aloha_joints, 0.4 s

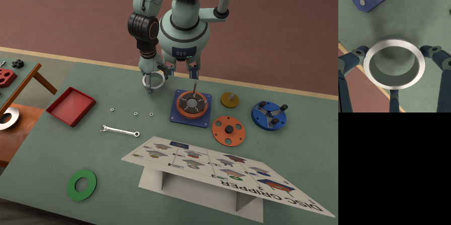R joints 24 15 120 8 36 42, 353 -160 61, 0 1 -100, 30 -95 -1, 96, tips 0 -57 147, 49 28 147, -48 26 146. Torso joints 224. Base. Camera 817 -82 614, -48 -1 -88, 1 100 -2
[0.415, 0.268, 2.097, 0.143, 0.625, 0.737, 0.67, 0.000, -0.057, 0.147, 0.049, 0.028, 0.147, -0.048, 0.026, 0.146, 0.224, 0.000, 0.000, 0.000]

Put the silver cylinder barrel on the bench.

[0.405, 0.349, 2.114, 0.158, 0.524, 0.724, 0.57, 0.000, -0.045, 0.146, 0.034, 0.019, 0.146, -0.032, 0.017, 0.145, 0.224, 0.000, 0.000, 0.000]
